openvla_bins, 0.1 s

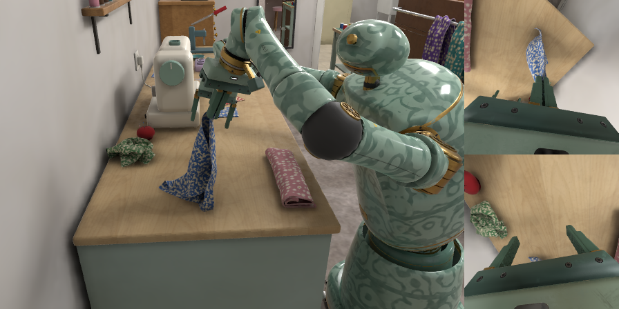R -66 -104 1149, -25 87 43, 97 20 16, 95. L -43 -96 867, -37 74 56, -88 -8 -47, 2. Base. Camera 686, 0 -89 -46

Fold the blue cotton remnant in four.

128 128 128 128 128 128 219 133 119 123 126 141 132 0 128 128 128
